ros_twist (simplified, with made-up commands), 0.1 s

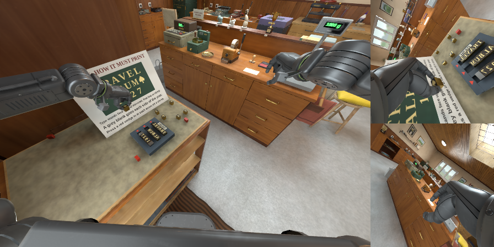R 545 -267 316, 47 0 -88, 88 0 47, 19, tips 12 18 104, 13 61 105, 6 37 63, -9 34 55, -18 33 50. L 521 282 176, 14 21 -97, -79 61 2, 9, tips 13 -24 104, 13 -53 105, 6 -38 52, -8 -35 47, -18 -35 43. Base. Camera 130 4 536, 65 3 -76, 5 -100 0

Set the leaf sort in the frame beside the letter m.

right_twist: {linear: {x: 0.000, y: 0.000, z: 0.000}, angular: {x: 0.00, y: 0.00, z: 0.00}}
right_gripper: {position: 0.019}
right_thumb: {thumb_x: 0.000, thumb_y: 0.000, thumb_z: 0.000}
right_index: {index_x: 0.000, index_y: 0.000, index_z: 0.000}
right_middle: {middle_x: 0.000, middle_y: 0.000, middle_z: 0.000}
right_ring: {ring_x: 0.000, ring_y: 0.000, ring_z: 0.000}
right_little: {little_x: 0.000, little_y: 0.000, little_z: 0.000}
left_twist: {linear: {x: -0.025, y: -0.128, z: -0.168}, angular: {x: 0.01, y: -0.03, z: -0.17}}
left_gripper: {position: 0.000}
left_thumb: {thumb_x: 0.000, thumb_y: 0.000, thumb_z: 0.000}
left_index: {index_x: 0.000, index_y: 0.000, index_z: 0.000}
left_middle: {middle_x: 0.000, middle_y: 0.000, middle_z: 0.000}
left_ring: {ring_x: 0.000, ring_y: 0.000, ring_z: 0.000}
left_little: {little_x: 0.000, little_y: 0.000, little_z: 0.000}
cmd_vel: {linear: {x: 0.000, y: 0.000}, angular: {z: 0.00}}
